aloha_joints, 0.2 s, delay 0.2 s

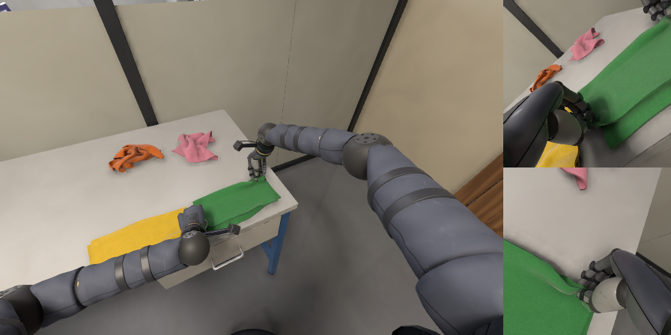R joints 81 16 -108 47 96 -53 21, 663 -125 827, -38 -1 -92, 90 21 -37, 2, tips 17 40 124, 24 58 126, 4 57 126, -12 51 122, -27 53 110. L joints 42 31 -81 112 -7 -87 89, 500 91 817, 27 5 -96, -95 -15 -28, 0, tips 15 -52 118, 21 -58 124, 4 -57 123, -13 -58 122, -28 -60 109. Torso joints 713. Base. Head -10 45. Camera 130 -14 1427, 70 -12 -71, -17 -98 0
[0.729, 0.549, -1.422, 1.953, -0.129, -1.515, 1.561, 0.00, 0.015, -0.052, 0.118, 0.021, -0.058, 0.124, 0.004, -0.057, 0.123, -0.013, -0.058, 0.122, -0.028, -0.060, 0.109, 1.409, 0.271, -1.892, 0.818, 1.684, -0.926, 0.367, 0.03, 0.017, 0.040, 0.124, 0.024, 0.058, 0.126, 0.004, 0.057, 0.126, -0.012, 0.051, 0.122, -0.027, 0.053, 0.110, 0.713, 0.000, 0.000, 0.000, -0.175, 0.786]

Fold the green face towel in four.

[0.724, 0.549, -1.429, 1.952, -0.166, -1.510, 1.574, 0.00, 0.018, -0.065, 0.112, 0.020, -0.044, 0.119, 0.004, -0.052, 0.122, -0.013, -0.056, 0.122, -0.028, -0.057, 0.109, 1.408, 0.270, -1.891, 0.817, 1.685, -0.927, 0.366, 0.00, 0.020, 0.071, 0.109, 0.020, 0.040, 0.118, 0.005, 0.049, 0.121, -0.012, 0.051, 0.122, -0.027, 0.053, 0.110, 0.713, 0.000, 0.000, 0.000, -0.175, 0.785]
